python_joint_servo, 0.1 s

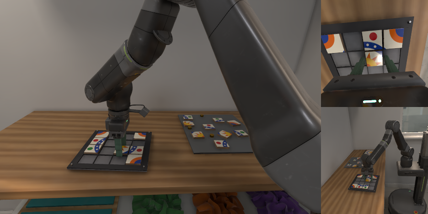R joints -48 48 76 0 56 -38, 482 371 30, 0 0 -100, -100 7 0, 57. Torso joints 456. Base. Camera -71 276 387, 94 -7 -34, -6 -100 3
arm.servo_j([-0.838, 0.845, 1.328, -0.004, 0.971, -0.660])
arm.gripper.move(0.057)
torso.move(0.456)
base.move(0.000, 0.000, 0.000)

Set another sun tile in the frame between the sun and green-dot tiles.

arm.servo_j([-0.837, 0.832, 1.327, -0.004, 0.985, -0.652])
